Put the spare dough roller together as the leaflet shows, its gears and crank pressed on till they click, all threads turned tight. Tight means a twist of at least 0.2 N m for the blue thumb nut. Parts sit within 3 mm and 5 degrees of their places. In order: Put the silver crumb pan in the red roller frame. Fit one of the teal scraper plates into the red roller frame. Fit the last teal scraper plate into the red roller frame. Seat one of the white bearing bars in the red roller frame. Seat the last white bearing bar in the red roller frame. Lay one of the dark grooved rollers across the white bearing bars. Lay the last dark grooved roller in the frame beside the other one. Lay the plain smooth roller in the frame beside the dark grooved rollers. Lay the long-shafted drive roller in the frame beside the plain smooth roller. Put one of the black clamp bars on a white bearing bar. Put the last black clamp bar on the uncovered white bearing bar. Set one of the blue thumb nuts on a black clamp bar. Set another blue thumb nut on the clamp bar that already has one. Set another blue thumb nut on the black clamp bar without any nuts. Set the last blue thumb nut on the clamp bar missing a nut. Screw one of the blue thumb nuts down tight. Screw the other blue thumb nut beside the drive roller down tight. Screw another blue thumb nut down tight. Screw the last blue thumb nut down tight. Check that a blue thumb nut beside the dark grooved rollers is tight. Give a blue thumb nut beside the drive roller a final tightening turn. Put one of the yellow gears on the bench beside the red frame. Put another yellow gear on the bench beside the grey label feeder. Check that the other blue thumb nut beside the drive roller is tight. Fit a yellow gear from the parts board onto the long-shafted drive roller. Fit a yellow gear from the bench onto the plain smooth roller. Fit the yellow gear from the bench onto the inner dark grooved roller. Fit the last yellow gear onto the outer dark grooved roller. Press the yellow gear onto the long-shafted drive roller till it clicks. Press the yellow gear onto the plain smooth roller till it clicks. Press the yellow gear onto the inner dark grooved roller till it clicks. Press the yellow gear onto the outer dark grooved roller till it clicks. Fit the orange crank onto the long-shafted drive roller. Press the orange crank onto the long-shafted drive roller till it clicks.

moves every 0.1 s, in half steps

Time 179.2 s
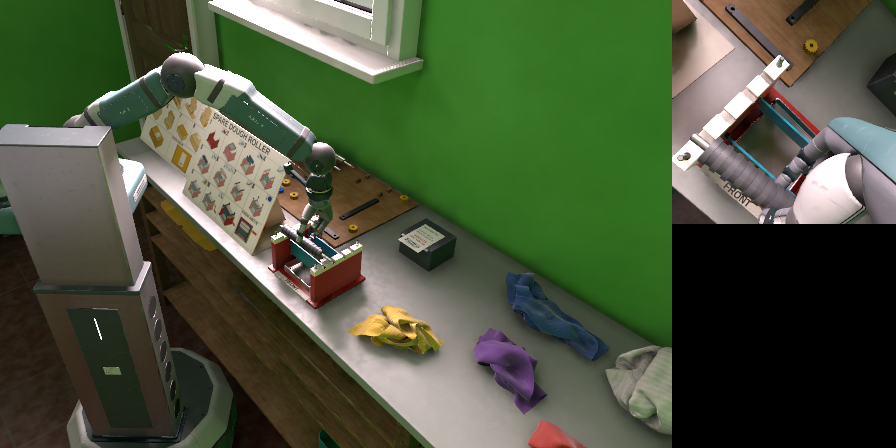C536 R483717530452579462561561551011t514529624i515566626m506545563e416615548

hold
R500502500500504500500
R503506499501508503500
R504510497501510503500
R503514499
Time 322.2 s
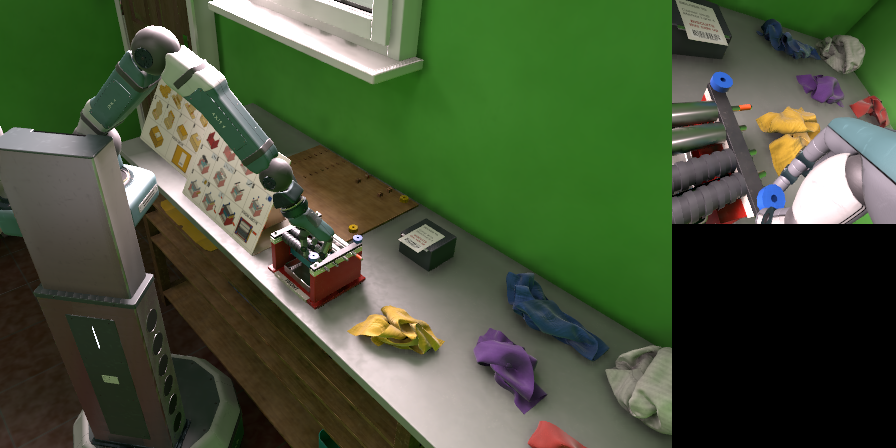C536 R489714510487599505593514466010t516528625i515562626m506545562e407597535

hold
hold
R503504499499498502500
R506506500499496504500
R506504500499496502500
R502504501
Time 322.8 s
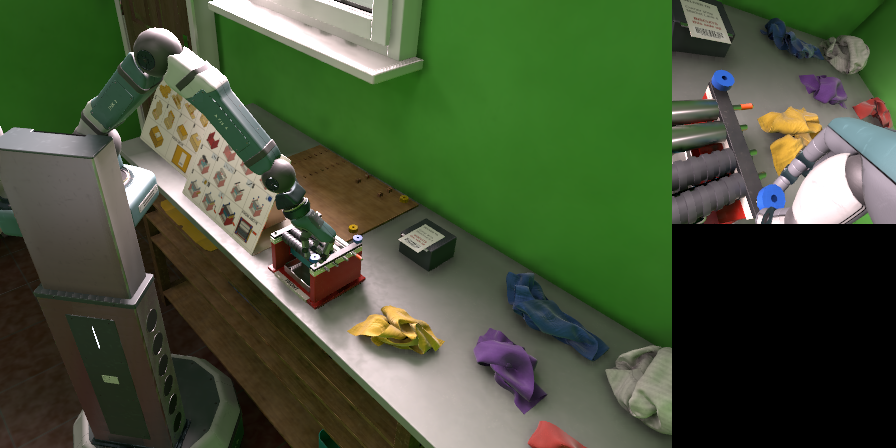C536 R490714510486599504594515468010t516528625i515562626m506545562e408598535

R500508500
R498514499
R500512500
hold
hold
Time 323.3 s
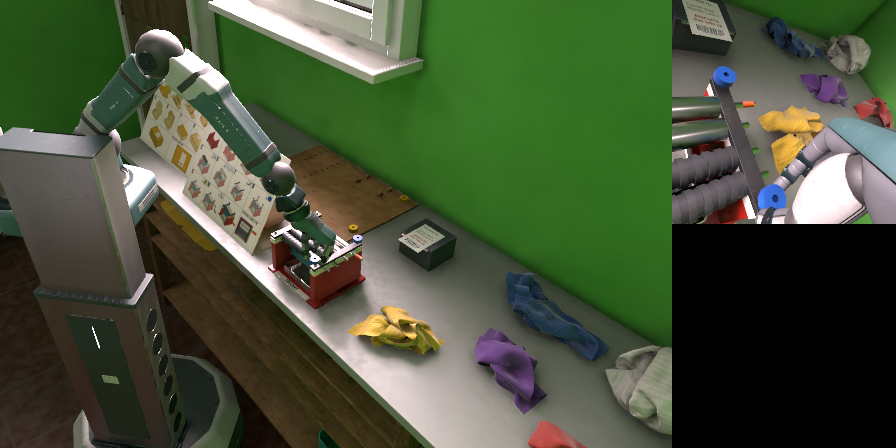C536 R490716510486599504594514468010t515528625i515562625m506545562e409599534

R500494500
R500486500
R500486500
hold
hold
